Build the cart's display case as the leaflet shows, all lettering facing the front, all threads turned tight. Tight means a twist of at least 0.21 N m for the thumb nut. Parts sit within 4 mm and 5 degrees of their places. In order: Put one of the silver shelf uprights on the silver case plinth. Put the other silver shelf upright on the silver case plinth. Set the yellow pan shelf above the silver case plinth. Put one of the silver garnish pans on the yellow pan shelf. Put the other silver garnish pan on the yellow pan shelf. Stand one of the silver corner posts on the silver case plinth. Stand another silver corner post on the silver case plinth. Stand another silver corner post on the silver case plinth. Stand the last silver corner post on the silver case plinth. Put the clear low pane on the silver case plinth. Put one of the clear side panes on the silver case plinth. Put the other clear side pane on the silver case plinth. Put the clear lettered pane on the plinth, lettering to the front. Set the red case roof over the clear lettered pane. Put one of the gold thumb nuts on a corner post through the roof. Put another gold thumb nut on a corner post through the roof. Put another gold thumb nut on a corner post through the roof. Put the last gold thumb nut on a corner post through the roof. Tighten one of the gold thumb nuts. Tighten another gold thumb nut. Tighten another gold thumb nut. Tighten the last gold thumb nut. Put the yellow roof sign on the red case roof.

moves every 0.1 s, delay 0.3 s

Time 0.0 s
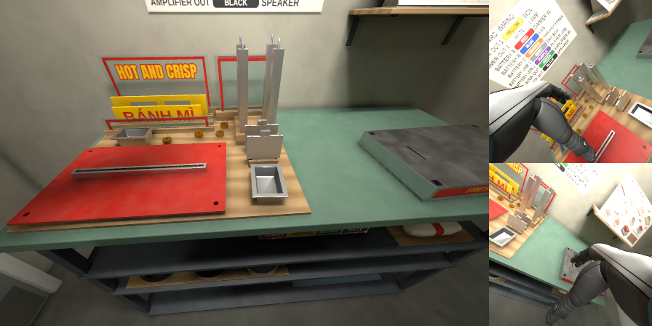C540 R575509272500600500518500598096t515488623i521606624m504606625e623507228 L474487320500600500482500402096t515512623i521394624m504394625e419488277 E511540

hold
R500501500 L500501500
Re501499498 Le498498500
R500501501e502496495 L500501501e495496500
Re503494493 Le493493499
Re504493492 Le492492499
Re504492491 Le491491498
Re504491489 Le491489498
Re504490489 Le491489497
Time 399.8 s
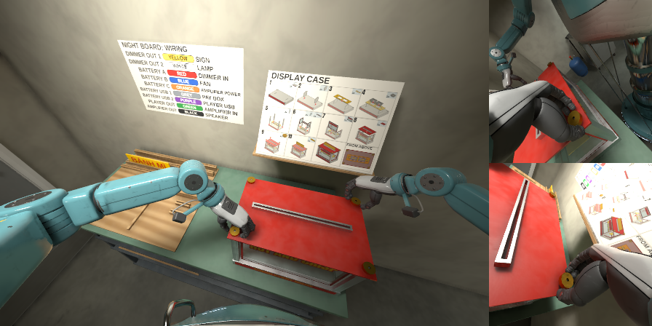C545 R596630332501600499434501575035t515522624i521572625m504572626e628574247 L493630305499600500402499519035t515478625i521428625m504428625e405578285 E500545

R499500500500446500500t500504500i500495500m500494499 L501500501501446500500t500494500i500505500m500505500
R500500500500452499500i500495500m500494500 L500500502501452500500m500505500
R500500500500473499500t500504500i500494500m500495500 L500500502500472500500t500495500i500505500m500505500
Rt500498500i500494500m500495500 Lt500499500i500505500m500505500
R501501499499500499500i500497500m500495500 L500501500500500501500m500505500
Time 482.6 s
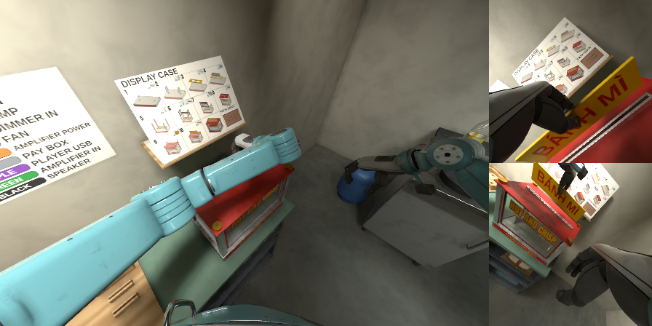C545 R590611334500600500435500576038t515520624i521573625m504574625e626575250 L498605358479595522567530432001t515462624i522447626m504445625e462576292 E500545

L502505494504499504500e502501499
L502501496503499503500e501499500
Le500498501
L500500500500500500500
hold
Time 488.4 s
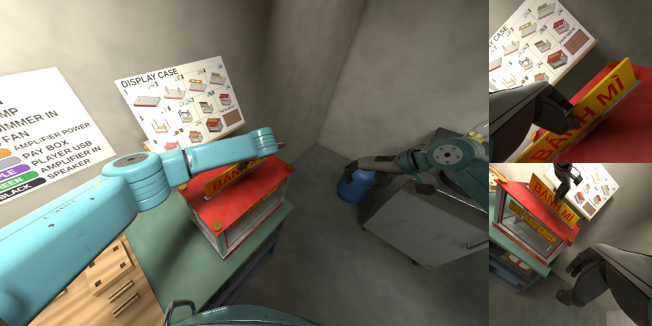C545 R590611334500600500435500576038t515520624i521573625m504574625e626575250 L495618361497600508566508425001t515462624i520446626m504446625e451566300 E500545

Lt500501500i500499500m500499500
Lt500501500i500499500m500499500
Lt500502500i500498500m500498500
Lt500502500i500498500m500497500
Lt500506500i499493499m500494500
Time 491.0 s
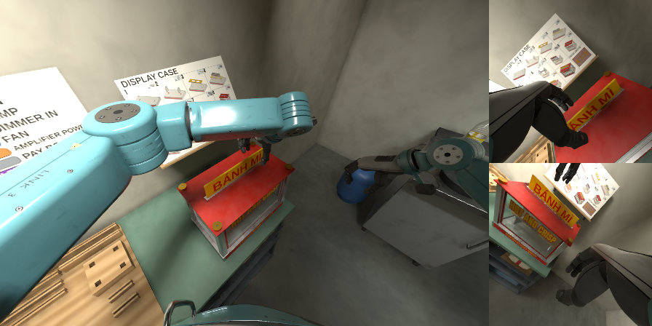C545 R589611334500600500435500576038t515520624i521573625m504574625e626575250 L508592348498600505566505425060t515491624i521416625m504416625e456543303 E500545

hold
hold
hold
hold
hold
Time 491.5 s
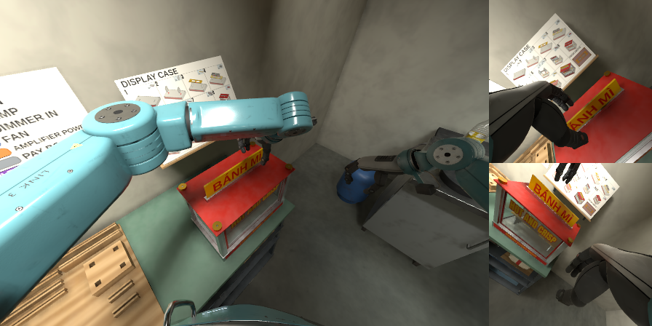C545 R590611334500600500435500576038t515520624i521573625m504574625e626575250 L508592348498600505566505425060t515491624i521416625m504416625e456543303 E500545

done
